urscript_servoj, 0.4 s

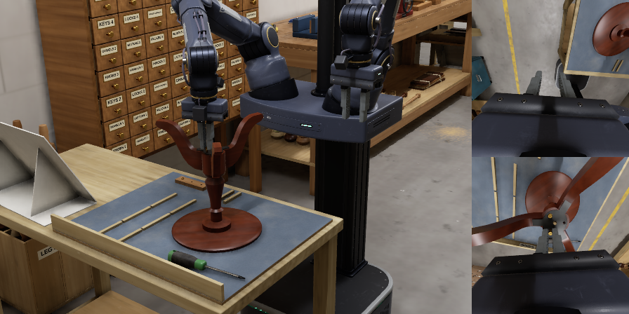R joints -8 62 28 66 -46 72 -154, 565 -1 270, -1 0 -100, -33 94 0, 8. L joints -3 17 -20 95 -15 65 -10, 439 356 378, 0 0 -100, 0 -100 0, 34. Torso joints 578. Base. Camera 1725 1027 848, -72 -58 -37, -62 79 -3
servoj([-0.1466, 1.0874, 0.4912, 1.1529, -0.7963, 1.2581, -2.6835]) # right
rq_move(237) # right
servoj([-0.0579, 0.2909, -0.3500, 1.6502, -0.2623, 1.1293, -0.1772]) # left
rq_move(176) # left
set_torso([0.578])
set_base([0.000, 0.000, 0.0000])

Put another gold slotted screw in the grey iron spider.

servoj([-0.1426, 1.0948, 0.4869, 1.1592, -0.8008, 1.2440, -2.6811]) # right
rq_move(255) # right
set_base([0.000, 0.000, 0.0003])
